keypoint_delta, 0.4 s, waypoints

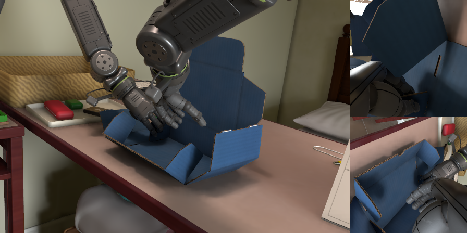R 42 197 672, 67 71 24, -59 31 75, 61, tips 12 2 104, 17 77 105, 3 76 105, -10 77 102, -24 78 91. L -26 293 895, 50 76 41, -58 -5 81, 0, tips 13 -35 105, 18 -46 105, 3 -45 105, -11 -43 102, -23 -42 92. Base. Camera 1124, 3 27 96, 100 -10 0

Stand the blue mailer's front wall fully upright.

R502515499492505510509496488t500510500i500490500m500492500r500492500l500489501 L501503500499501500499501500t504482493i499511495m500503498r501503499l500500500 B500500500
